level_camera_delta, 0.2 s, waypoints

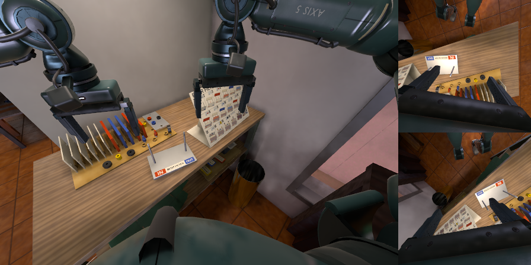R 57 191 301, 0 100 0, -98 0 -21, 110. L -217 219 239, 0 100 0, -98 0 -21, 110. Base. Camera 503, 0 67 74, 100 0 0

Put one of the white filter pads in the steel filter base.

R500500500 L500500500 B504498500
